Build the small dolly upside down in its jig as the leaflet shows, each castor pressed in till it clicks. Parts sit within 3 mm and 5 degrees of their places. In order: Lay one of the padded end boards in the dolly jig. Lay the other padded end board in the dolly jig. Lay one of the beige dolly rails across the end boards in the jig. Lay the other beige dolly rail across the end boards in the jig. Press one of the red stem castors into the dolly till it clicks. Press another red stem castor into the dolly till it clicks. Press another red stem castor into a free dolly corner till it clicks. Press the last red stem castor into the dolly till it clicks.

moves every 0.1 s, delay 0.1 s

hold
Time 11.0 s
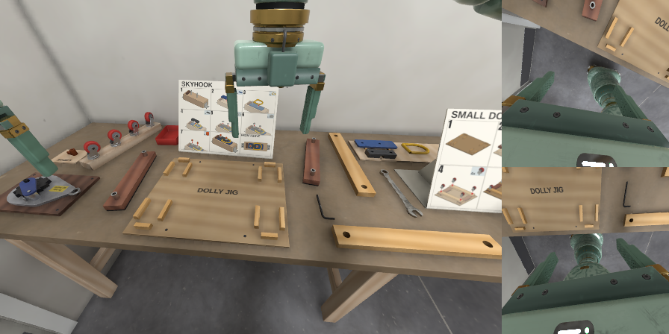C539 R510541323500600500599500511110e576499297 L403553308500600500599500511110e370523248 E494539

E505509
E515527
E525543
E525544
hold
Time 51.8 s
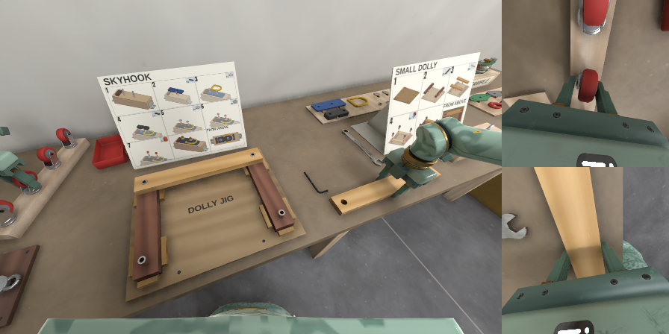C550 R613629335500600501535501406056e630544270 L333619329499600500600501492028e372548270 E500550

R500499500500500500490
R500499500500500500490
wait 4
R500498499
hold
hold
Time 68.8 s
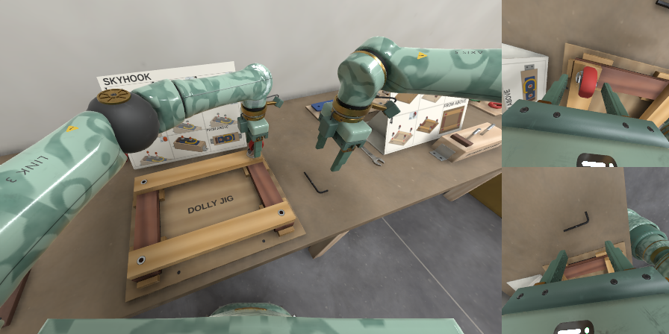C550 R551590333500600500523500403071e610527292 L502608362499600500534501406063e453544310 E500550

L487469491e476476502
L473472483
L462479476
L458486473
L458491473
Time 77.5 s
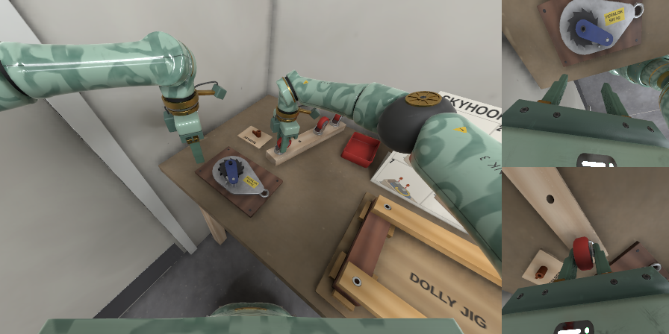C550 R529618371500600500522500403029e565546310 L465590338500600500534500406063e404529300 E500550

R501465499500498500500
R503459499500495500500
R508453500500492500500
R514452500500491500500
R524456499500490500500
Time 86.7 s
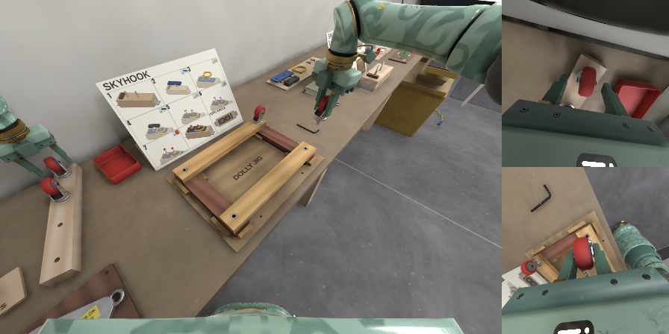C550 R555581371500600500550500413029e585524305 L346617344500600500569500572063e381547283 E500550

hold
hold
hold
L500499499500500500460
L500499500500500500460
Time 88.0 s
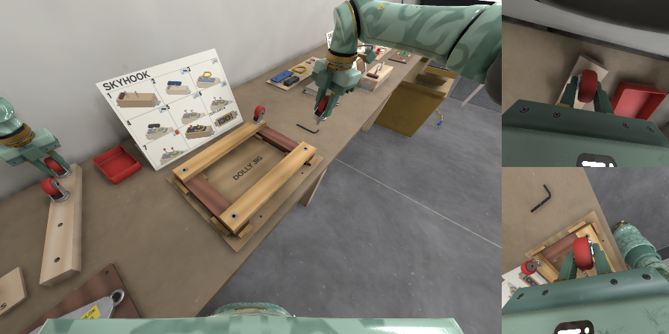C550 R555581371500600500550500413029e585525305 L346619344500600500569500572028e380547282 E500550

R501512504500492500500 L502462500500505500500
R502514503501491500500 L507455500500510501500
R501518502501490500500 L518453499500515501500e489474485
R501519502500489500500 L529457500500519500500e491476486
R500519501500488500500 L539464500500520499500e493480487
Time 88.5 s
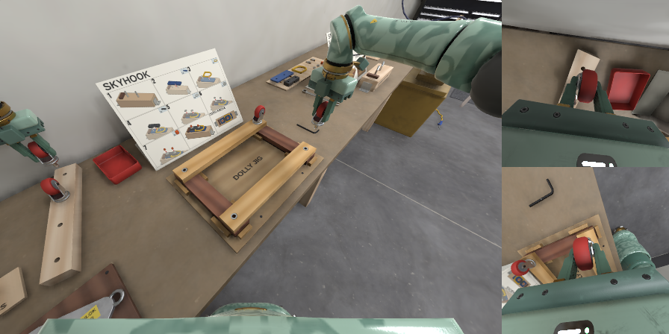C550 R556589373500600501563500422029e583530306 L351599344499600500580501560028e376536276 E500550

R500518500500490500500 L546472501499520499500
R500515500501493500500 L551479501499520500500
R501514499 L554485501500520500500
R501510500 L555489501500520499500
R500507499 L555492501499520499500
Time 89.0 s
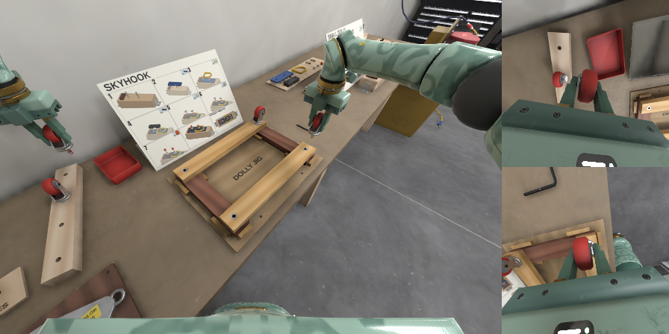C550 R556599373500600501572500431029e583534307 L375587346499600501596501528028e375531273 E500550

R500503499 L555495501499521499500
L556497502500521499500
L556499501500520499500e512494514
L556500501500520500500e514494517
L555500501500520500500e516495519
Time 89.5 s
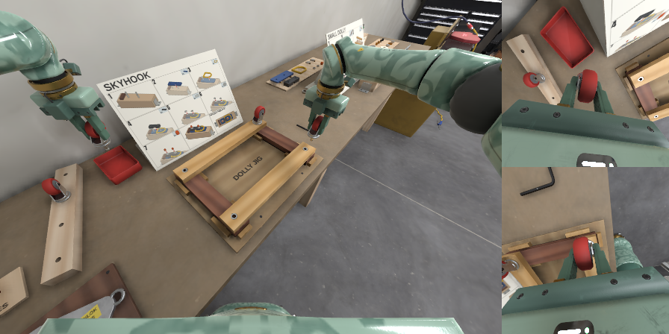C550 R556600373500600501572500430029e584535307 L404586347499600500600501492028e380529280 E500550

R500499500 L554501501500520499500e518497521
L554502501500520499500
L554504501500520500500
L554506501500519500500
L553509501500519499500
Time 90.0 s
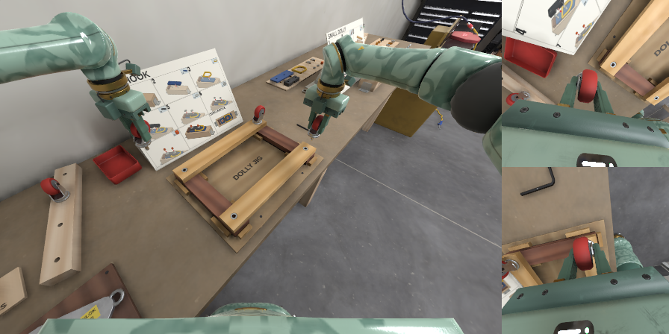C550 R556599373501600501572500430029e584535307 L432587348499600500590501457028e391527291 E500550

L549517501500520499500
L543523501500519500500
L527527500500513500500
L511525500501507499500
L501515499
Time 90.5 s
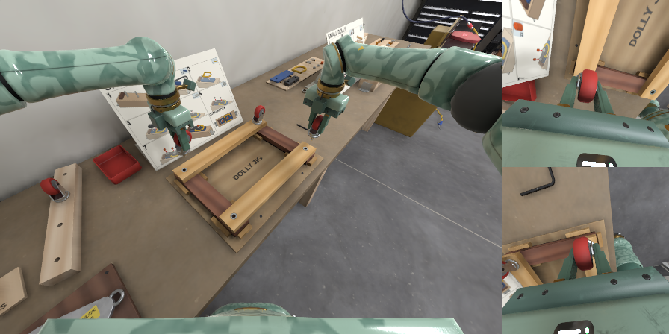C550 R556600373500600501572500430029e583535307 L452598348499600499574500432028e400534299 E500550

hold
L499499499
hold
hold
hold
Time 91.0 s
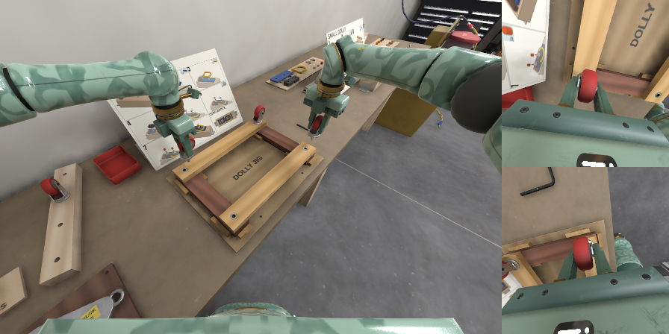C550 R556600373500600501572500430029e584535307 L452600348500600500573500432028e400535299 E500550

hold
hold
R493504492500499501500 L494505493
R486510486 L487511488
R487512487 L487513489
R493510493 L493510493
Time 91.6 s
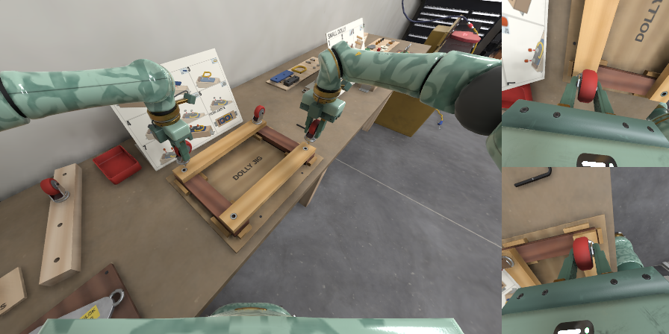C550 R552603370500600501572501431029e586536306 L449604345500600500573500432028e396537297 E500550

R498510497 L498510497
R500510499 L500510499
R500506499
hold
hold
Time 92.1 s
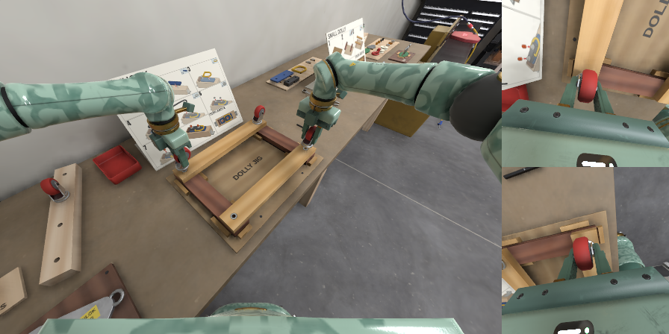C550 R551607369500600501572501431029e586538306 L448608344500600500573500432028e396539296 E500550

hold
R500505499 L500506499
R500511499 L500512499
R500513499 L500513499
R500511499 L500510499
R500508499 L500508499
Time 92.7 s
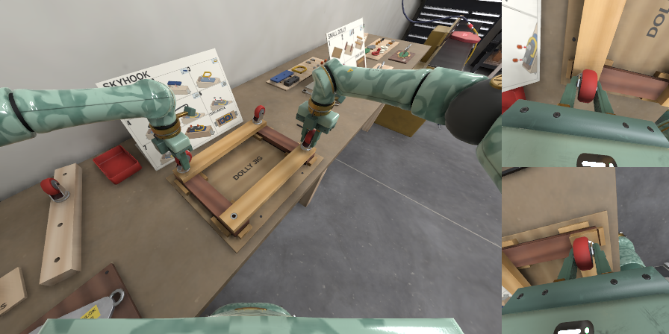C550 R551611369500600501572501431029e585540307 L448613344500600500573500432028e396542297 E500550

R500507499 L500508499
R500510500 L500510500
R500513500 L500513500
R500514500 L500515500
R500516499 L500516499
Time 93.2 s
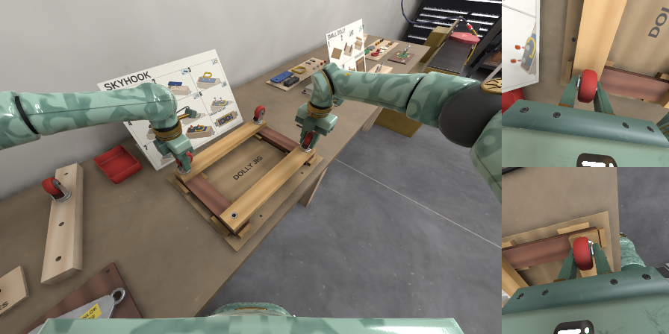C550 R551612370500600501572501431029e584542308 L448613345500600501573501432028e396543298 E500550

L499516499
hold
hold
R500509499 L499509499498500501500
R500503499 L499503499
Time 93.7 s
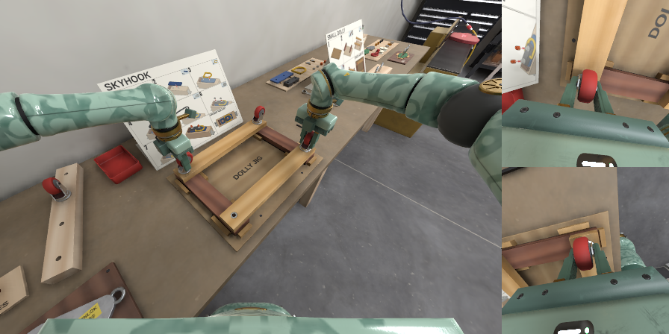C550 R551612370500600502572501431029e584541308 L448613345500600501573501432028e396542298 E500550

R500499499 L499499499
R501496499 L499497499
R501495499 L499496499
R500495499499500500500
hold
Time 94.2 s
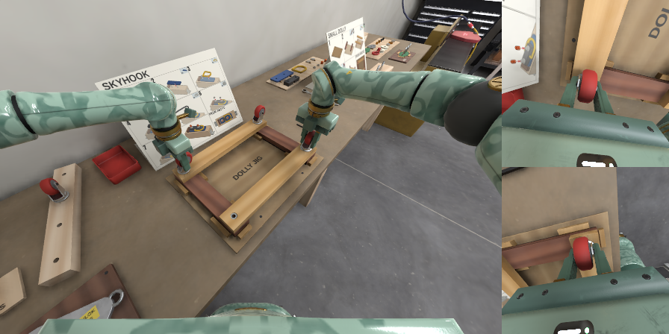C550 R551611369500600501573500431029e585540306 L448613344500600501573501432028e396542296 E500550

hold
R500500499 L499499499
R500503499 L499502499
hold
hold
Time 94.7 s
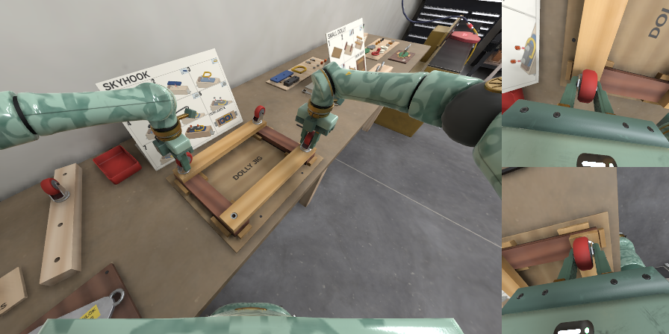C550 R551612369500600501573501431029e585541307 L448613345500600501573501432028e396542297 E500550

hold
hold
R499501499499500500531 L499502499499500501531
hold
hold
hold
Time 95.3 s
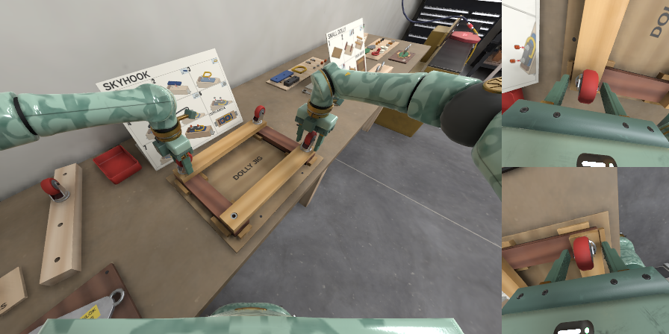C550 R551612369500600501573500431060e585541307 L448614344499600500573501432059e396542297 E500550

R501500499 L501499499
hold
hold
hold
R500495499 L500488499500500500504
R500491499 L500476499
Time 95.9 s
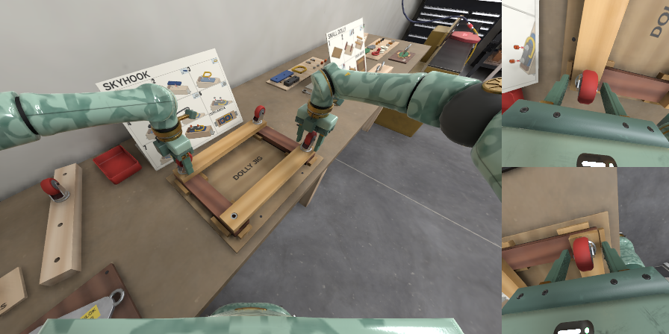C550 R551612369500600500573500431060e585541307 L448613344499600500573500432059e396541297 E500550

R500488499 L499467499500499500500
R500488499 L495466498500496500500
R500487500 L479470495500489500500
R500487500 L461477491500482500500e474484477
R500487499 L450486488500478500500e469487470
